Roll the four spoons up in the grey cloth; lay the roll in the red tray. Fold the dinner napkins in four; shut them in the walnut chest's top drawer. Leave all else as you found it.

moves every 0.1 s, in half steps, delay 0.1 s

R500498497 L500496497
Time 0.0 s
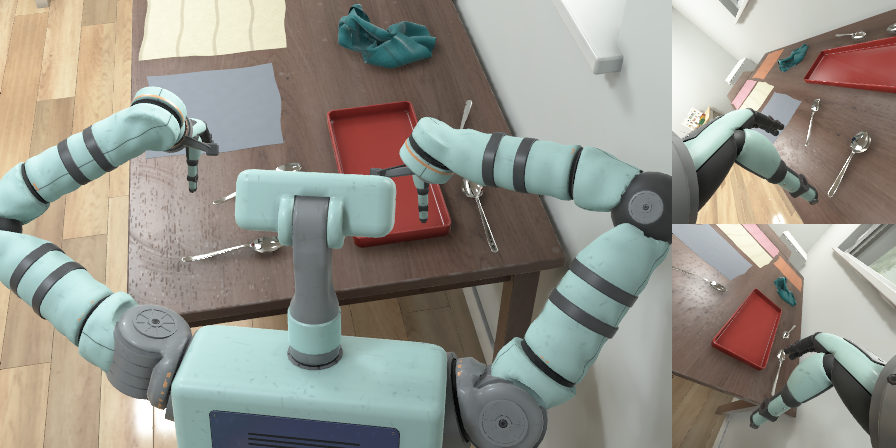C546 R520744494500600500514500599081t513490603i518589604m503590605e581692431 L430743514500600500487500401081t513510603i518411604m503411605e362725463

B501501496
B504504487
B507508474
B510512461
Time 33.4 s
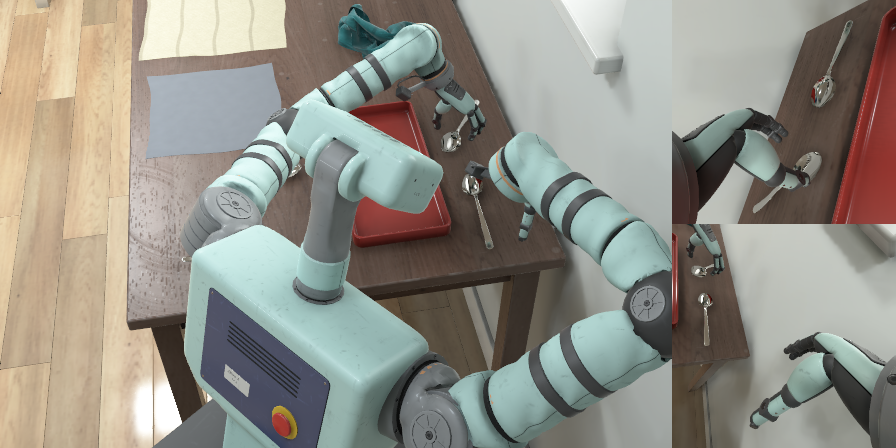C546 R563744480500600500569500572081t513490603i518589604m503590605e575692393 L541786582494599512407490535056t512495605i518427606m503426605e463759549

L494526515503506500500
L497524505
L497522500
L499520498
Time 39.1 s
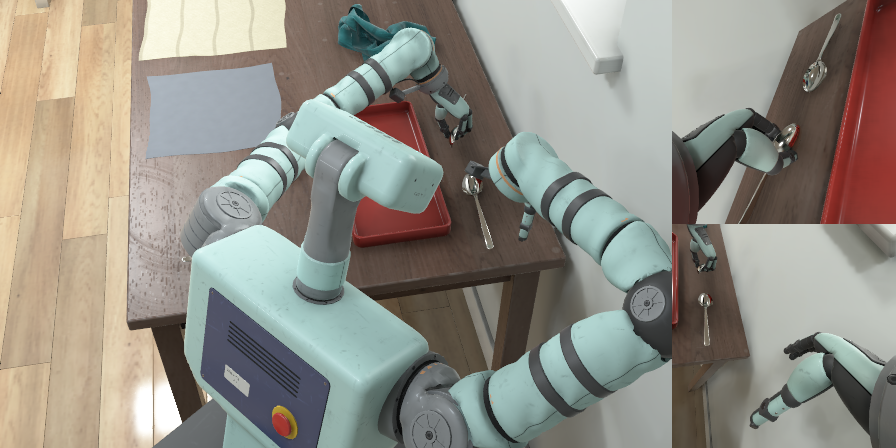C546 R563744480500600500569500572081t513490603i518589604m503590605e575692393 L540793586497600507409495541000t514466603i517456604m503454605e467760548

L496468495
L496466495
L496466495
L495468497
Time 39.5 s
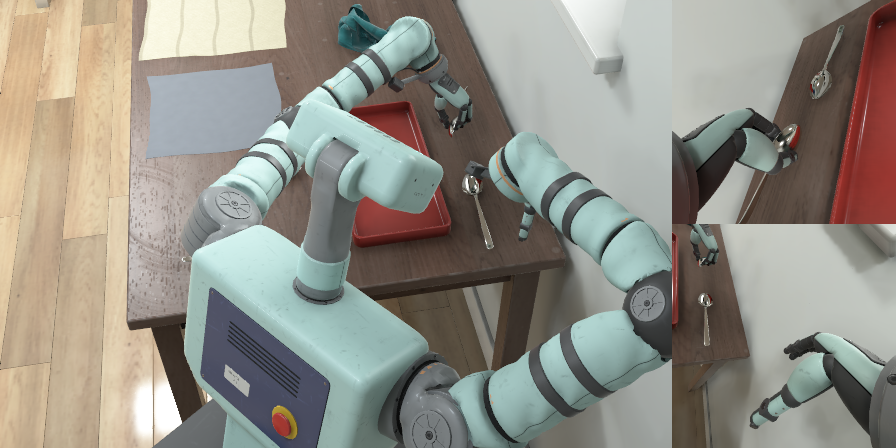C546 R563744480500600500569500572081t513490603i518589604m503590605e575692393 L540786585498600507409495541000t514467603i517455604m503454605e467757548

L495472497
L497476497
L497482497
L497488497
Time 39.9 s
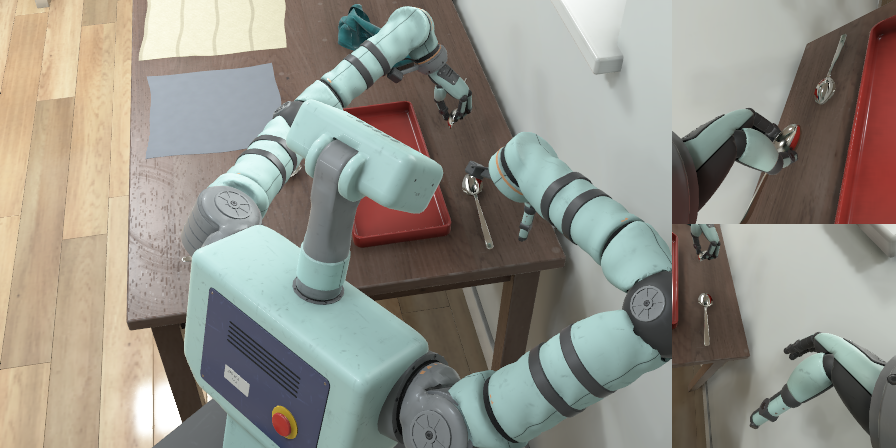C546 R563744480500600500569500572081t513490603i518589604m503590605e575692393 L539781585498600507409495541000t514467603i517455604m503454605e467754549

L497492497
hold
hold
L490496498500498500500
L482494499502496499500
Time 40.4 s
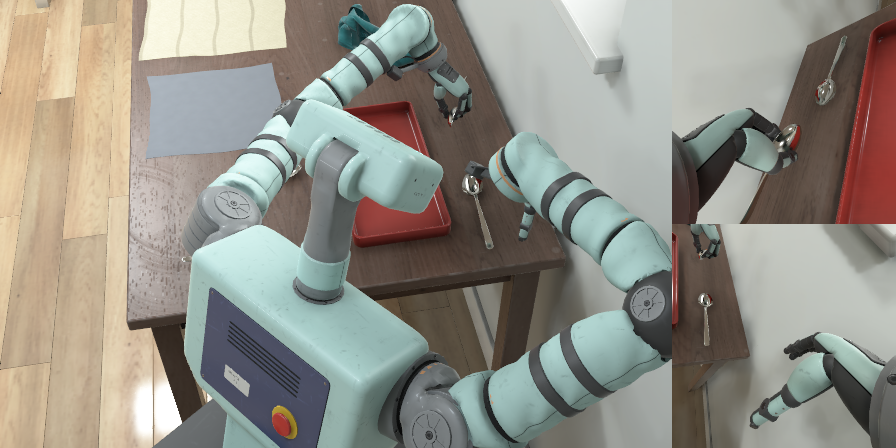C546 R563744480500600500569500572081t513490603i518589604m503590605e575692393 L539780585497600507409495541000t514467603i517455604m503454605e467753549

L468492502502496496500
L455490505502494496500
L442488508502490496500
L431486509502490493500t501485494i500510496m500505498
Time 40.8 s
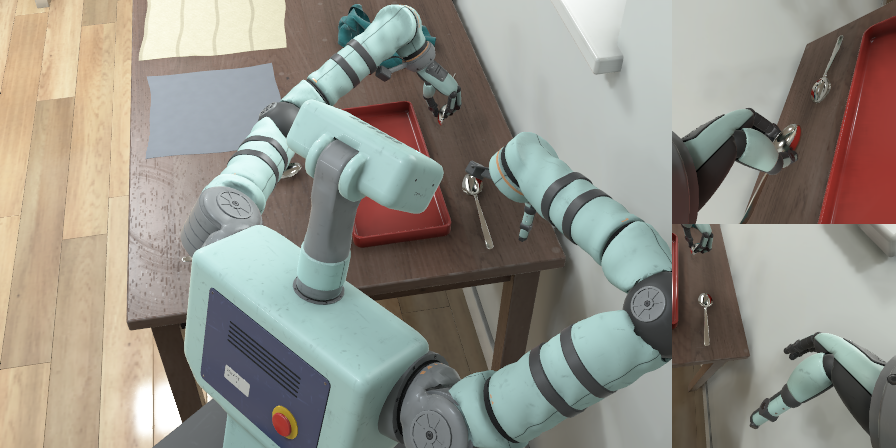C546 R563744480500600500569500572081t513490603i518589604m503590605e575692393 L533779586499600508407496537000t514467603i517455605m503454605e458756551

L425486512502488493500t502482492i500512495m500505497
L423486513502488493500t502480491i500513494m500506497
L422486511502488493500
L422486511503488495500i497511494
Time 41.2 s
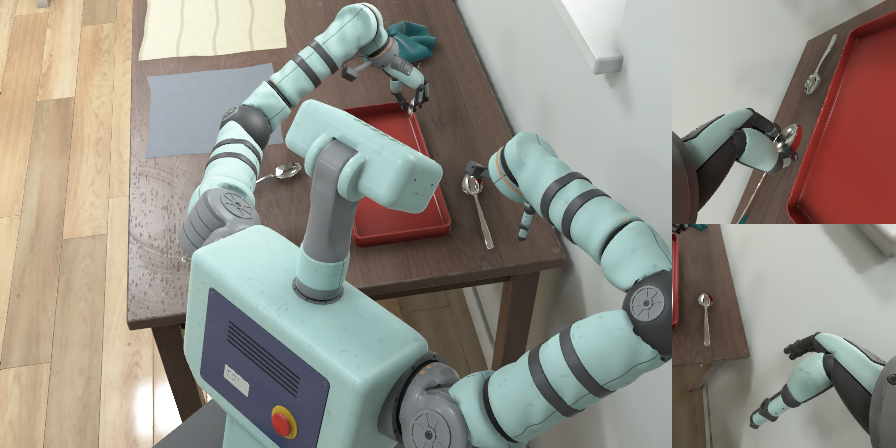C546 R563744480500600500569500572081t513490603i518589604m503590605e575692393 L517777589503599511404500529000t514467603i519456605m503454605e441759552

L422486511503488495500t503478490i495508496
L422486511502488493500
L423488513502488493500t504480490i499511495e439506485
L425490512502488493500
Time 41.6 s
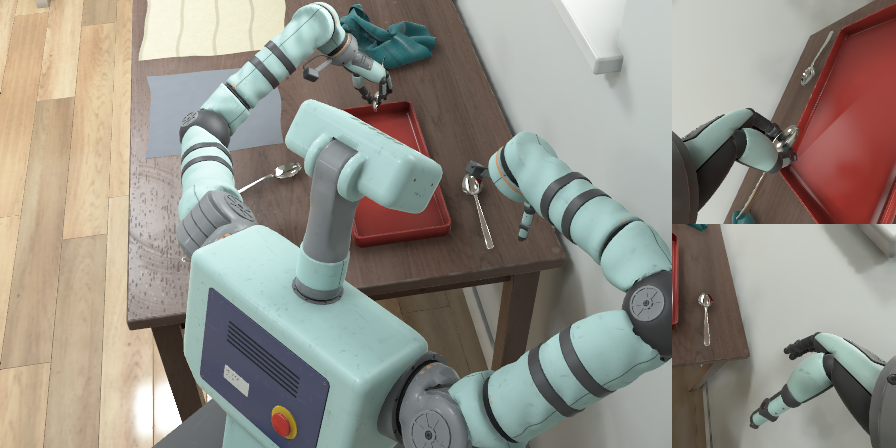C546 R563744480500600500569500572081t513490603i518589604m503590605e576692393 L500774593508599514402505519000t512466603i518455604m503454605e423759550

L423492510503488495500
L423494510502490496500
L423498510501490494500
L422502511501490494500
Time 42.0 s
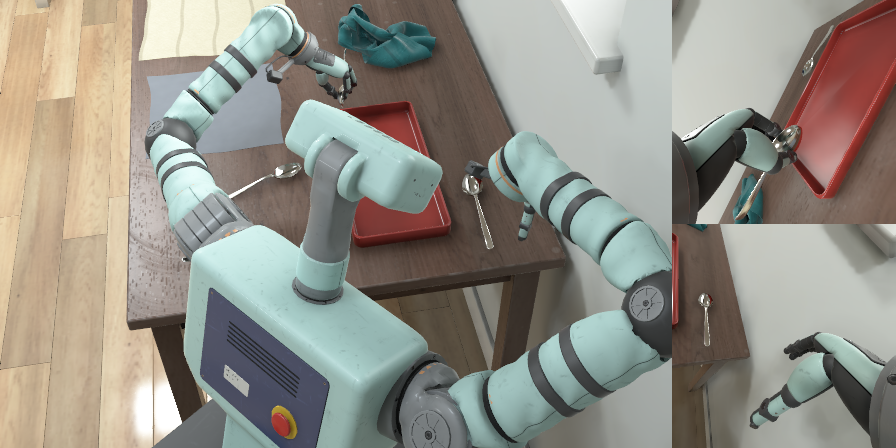C546 R563744480500600500569500572081t513490603i518589604m503590605e576693393 L483773596511598516401510511000t512466603i519456604m503454605e408759545

L422504511500490497500
L423506510500492497500
L423506510501492494500
L423506510499490496500
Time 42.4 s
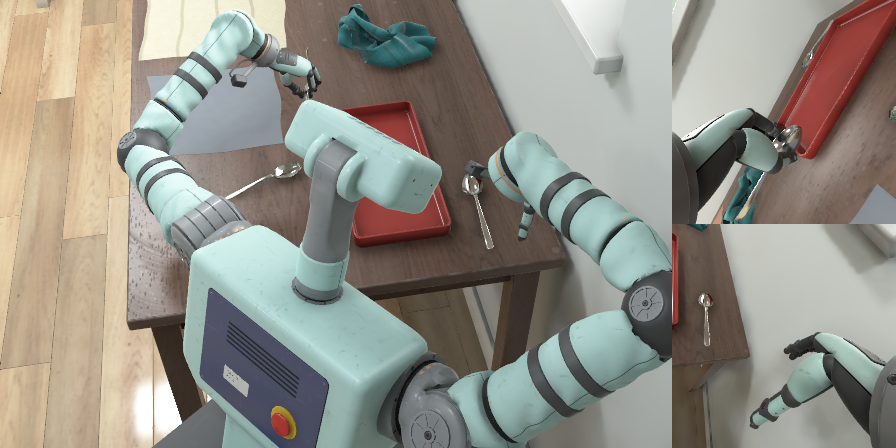C546 R563744480500600500569500572081t513490603i518589604m503590605e576693393 L466775599514597518401514504000t512466603i519456604m503454605e397760539

L423506510500490497500t505480490i498512494
L423506510500490497500
L423506510499490496500
L423506510501492494500
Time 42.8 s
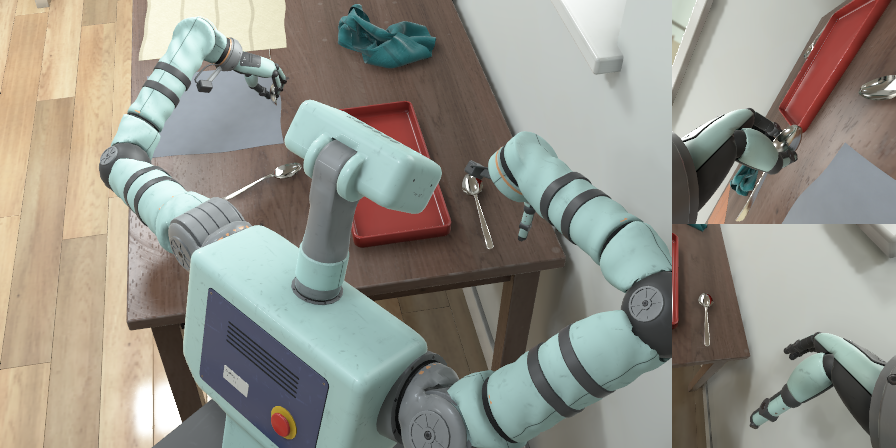C546 R563744480500600500569500572081t513490603i518589604m503590605e576693393 L449777602517597519402518496000t513466603i519456604m503454605e390763533

L423506510502492496500
L423506510500490497500
L425506509499490496500
L428508509499492496500
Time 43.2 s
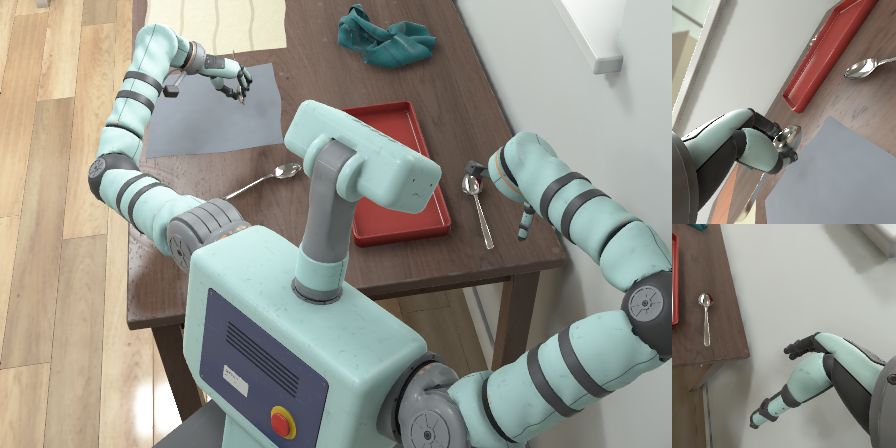C546 R563744480500600500569500572081t513490603i518589604m503590605e576693393 L432778605519596521403522490000t513466603i519456604m503454605e386765529

L439512508500492497500
L451514506502494499500
L465518505500496500500
L478524502499496498500
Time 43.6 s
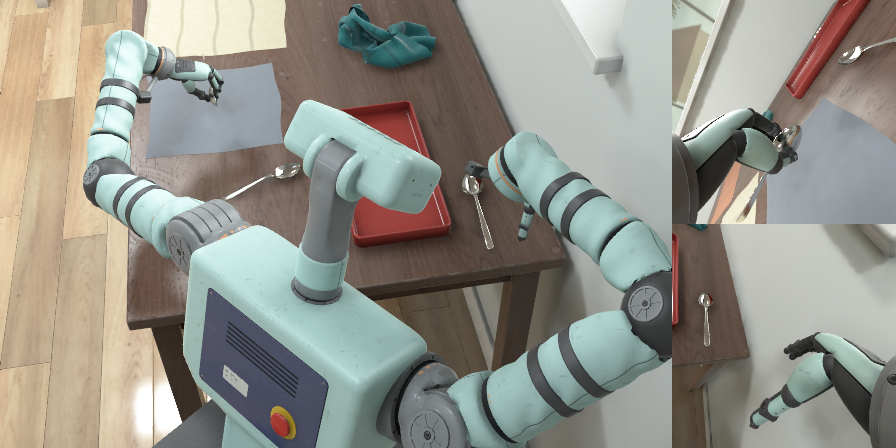C546 R563744480500600500569500572081t513490603i518589604m503590605e576693393 L418781607521595522404525485000t513466603i519456604m503454605e385765527

L489528499
L496528498
L500526497501500502500
L500526497
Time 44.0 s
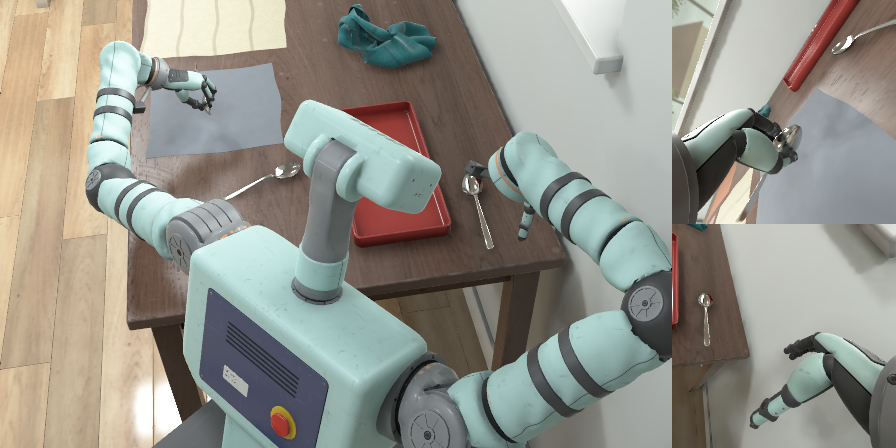C546 R563744480500600500569500572081t513490603i518589604m503590605e576693393 L415788608522595522405526483000t513466603i519456604m503454605e386768527

L500522497
L502516496
L500510497
L499504496
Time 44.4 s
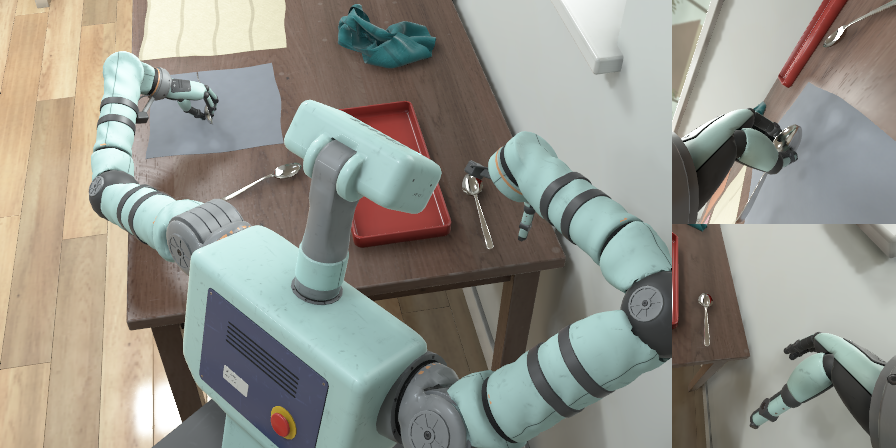C546 R563744480500600500569500572081t513490603i518589604m503590605e576693393 L415794608521595522405525483000t513466603i519456604m503454605e386772526

L499500496
hold
hold
hold
hold
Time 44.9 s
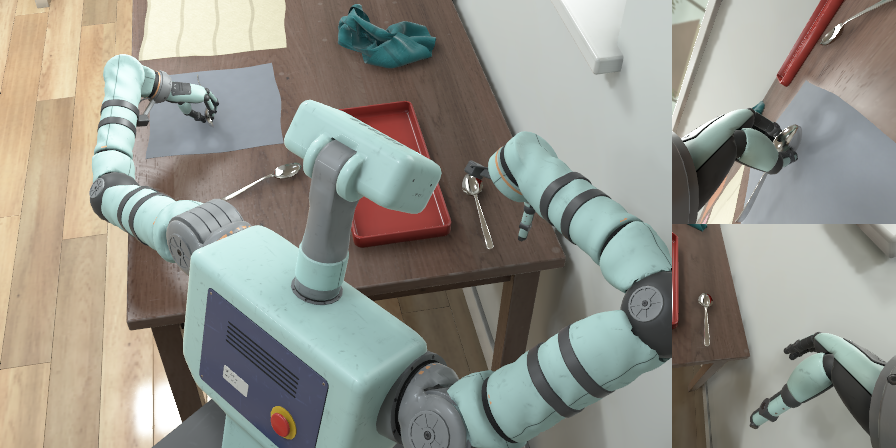C546 R563744480500600500569500572081t513490603i518589604m503590605e576693393 L415795608521595522405525483000t513466603i519456604m503454605e386772526

L502494499
L503494497t506480490
hold
hold
hold
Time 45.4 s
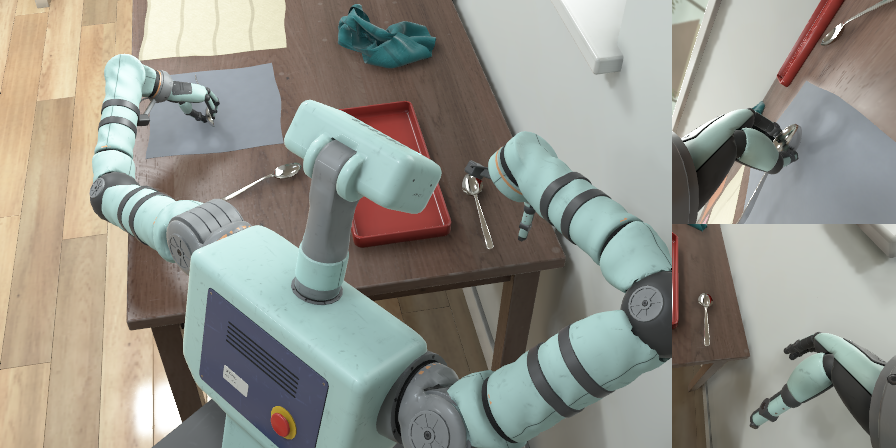C546 R563744480500600500569500572081t513490603i518589604m503590605e576693393 L415795608521595522405525483000t514466603i519455604m503454605e386772526

L500496497500502500500
L500496497500504500500
L502496496502508499500
L503494497503510500500
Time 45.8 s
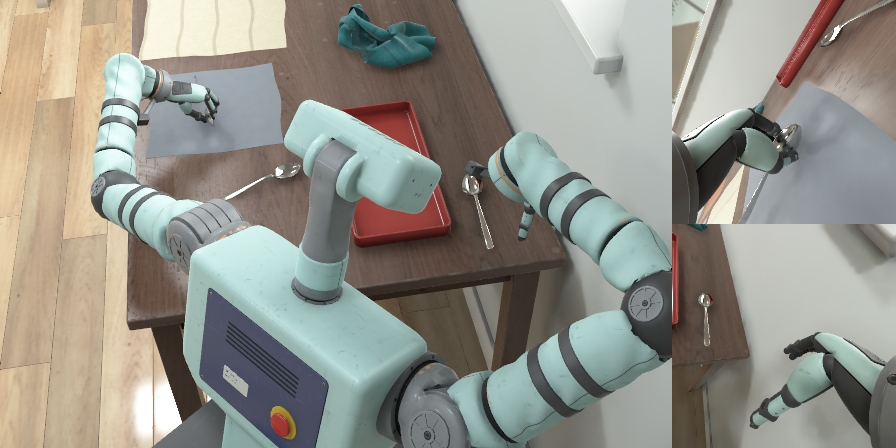C546 R563744480500600500569500572081t513490603i518589604m503590605e576693393 L415795608522595522404525485000t514466603i519455604m503455605e387772526

L503494497503510500500
L503496495503510500500
L502496496501510502500
L503494497500506500500
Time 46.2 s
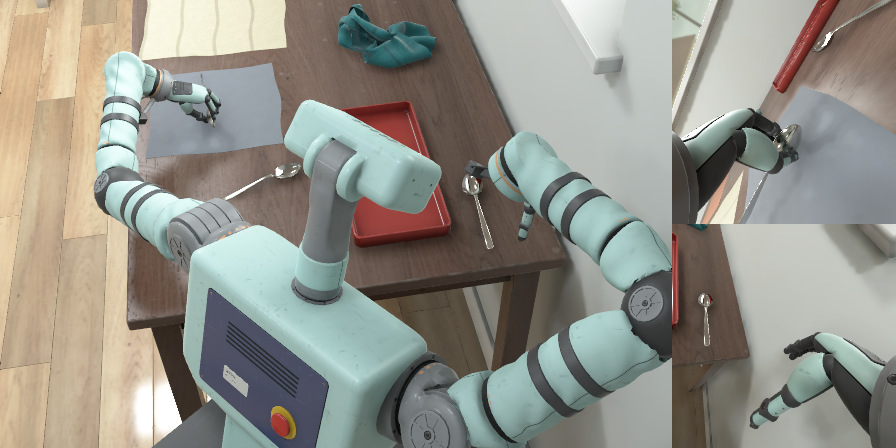C546 R563744480500600500569500572081t513490603i518589604m503590605e576693393 L416795608524595522404526493000t514466603i519455604m503455605e388771528

hold
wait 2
Lt502489496i499507497m501503499
Lt499500500i500501500m500501500
Lt500501500i500499500m500499500
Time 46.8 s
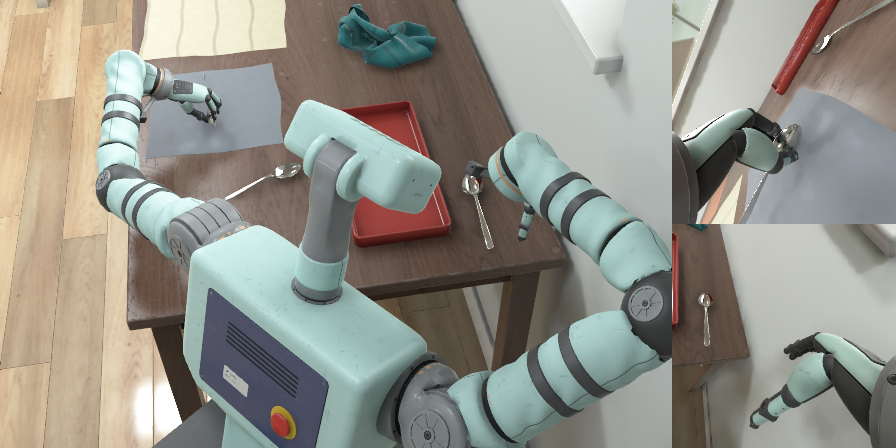C546 R563744480500600500569500572081t513490603i518589604m503590605e576693393 L416795608524595521403526495000t514466603i519455604m503455605e389770529

Lt500501500i500498500m499498500
Lt501501500i500498500m500497500
Lt501502500i500497500m500497500
Lt500510500i500491500m500490500
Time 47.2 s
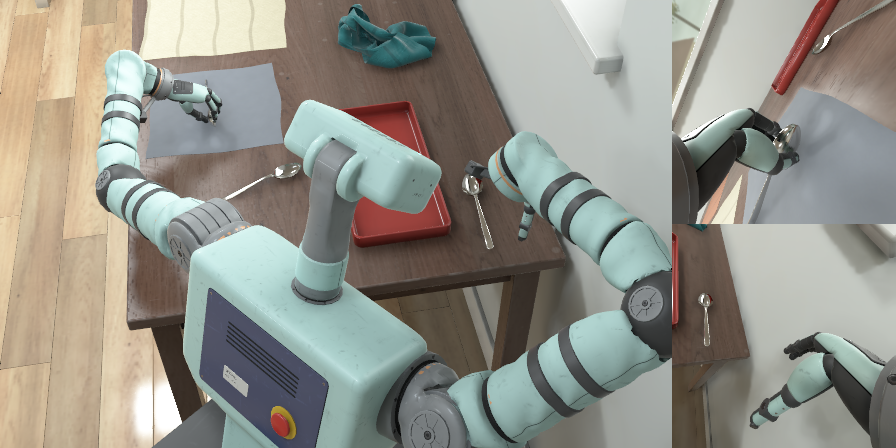C546 R563744480500600500569500572081t513490603i518589604m503590605e576693393 L416795608524595521403526495004t514469604i519453605m503452605e389770529

Lt499517500i500486500m500486500
Lt498520501i499481501m500485500
Lt499520501i499480501m501483500
Lt499513500m501486500
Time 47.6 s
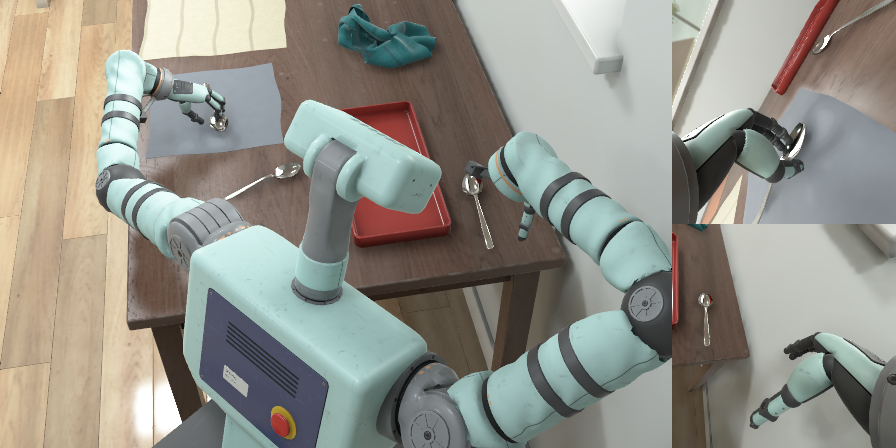C546 R563744480500600500569500572081t513490603i518589604m503590605e576693393 L416795608524595521403526495031t514483604i519440605m503439605e389770529

hold
hold
hold
hold
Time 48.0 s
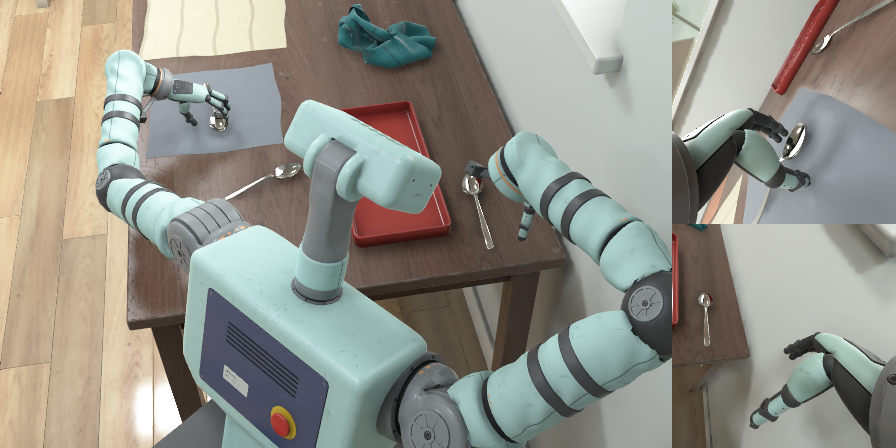C546 R563744480500600500569500572081t513490603i518589604m503590605e576693393 L416795608524595521403526495058t512496604i518426606m504426605e389770529

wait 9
L497494497
L496492495
L495486494
L493478495
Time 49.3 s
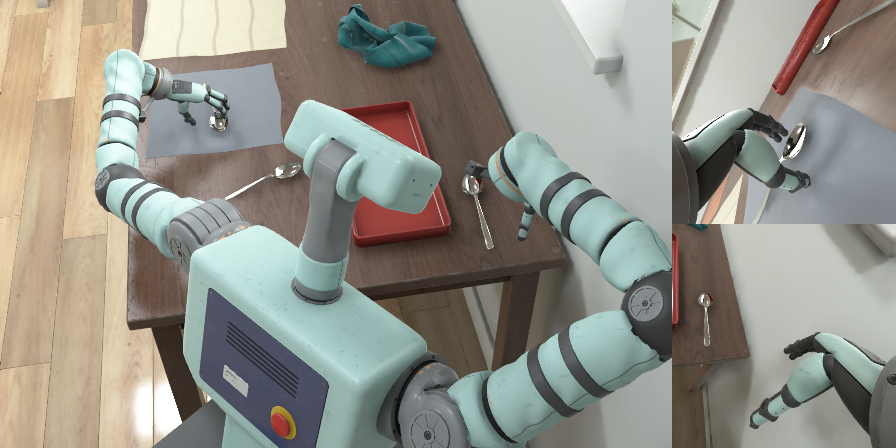C546 R563744480500600500569500572081t513490603i518589604m503590605e576693393 L416794607524595521403526495058t512496604i518426606m504426605e389770529

L495466494
L497456490
L497452487
L500452487
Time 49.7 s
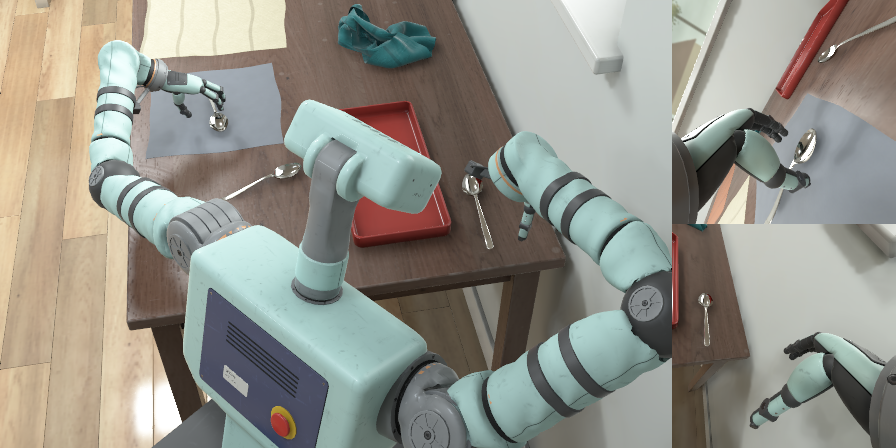C546 R563744480500600500569500572081t513490603i518589604m503590605e576693393 L414787606524595521403525495058t512496604i518426606m504426605e387767528

L500462490
L499474493
hold
L500494497
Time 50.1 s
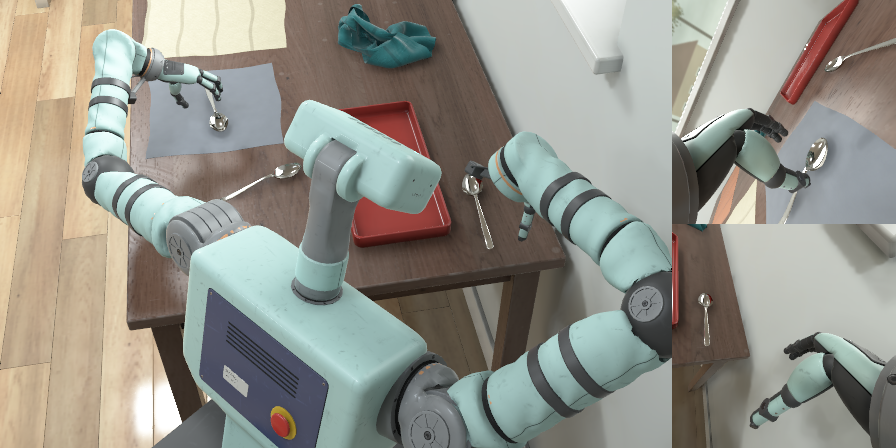C546 R563744480500600500569500572081t513490603i518589604m503590605e576693393 L414780605524595521403526495058t512496604i518426606m504426605e385764528

hold
hold
L512494493t500493500i500504500m500506500
L527494489500500503500t500487500i500509500m500511500
L544492485498500504500t500487500i500510500m500512500
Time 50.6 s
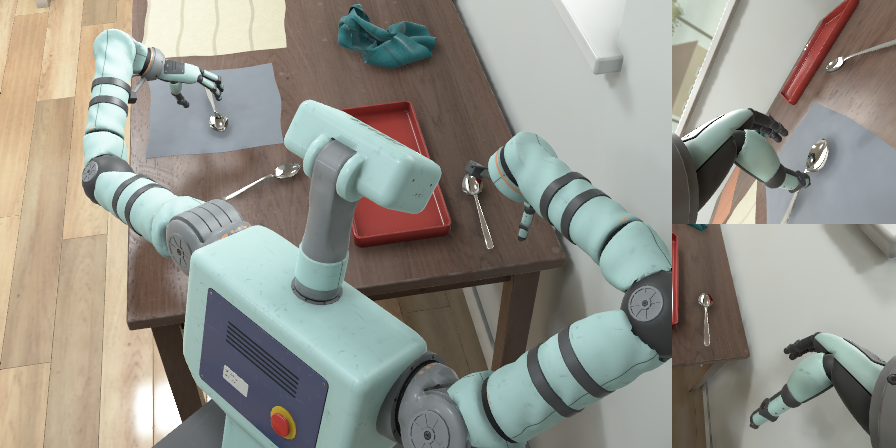C546 R563744480500600500569500572081t513490603i518589604m503590605e576693393 L415780605524595521403526495056t512495604i518426606m504427605e385764527

L562490481497498503500t500489500i500510500m500511500
L579490477497498503500t500497500i500506500m500505500e508514504
L592490475497498505500t500498500i500506500m500504500e512510508
R500498497 L597488474497498505500t500501500m500501500
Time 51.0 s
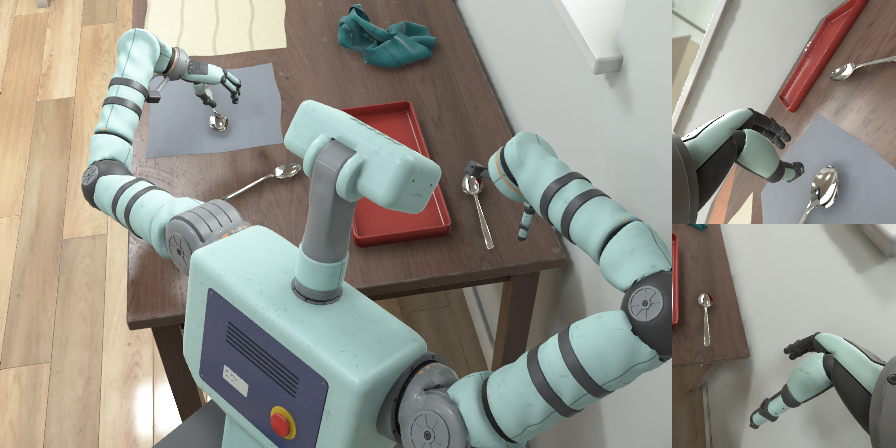C546 R563744480500600500569500572081t513490603i518589604m503590605e576692393 L428779601520596519403522493030t513482604i518438606m504440605e385766527

L596490472495496504500t501492498i500507498m500504499
L596490472495496504500t501500500i500501500m500501500
L598488472495498504500t501492499i500505499m500503499
L597488474495498504500t499502501i500497500m500499500
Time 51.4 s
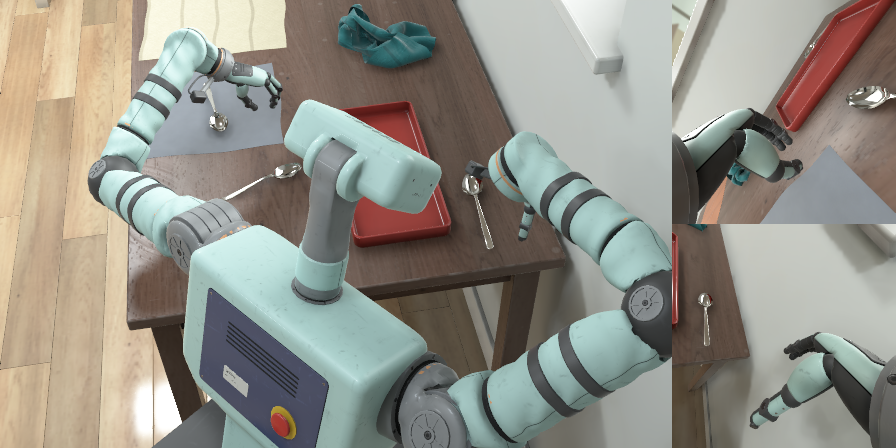C546 R563744480500600500569500572081t513490603i518589604m503590605e576692393 L450778596515597516402517490023t513478604i518444605m504443605e387765529

L596488472495498504500t499501501i500498500
L596488472495498504500
L596490472495498504500e546476538
L597490471497498505500e555484540
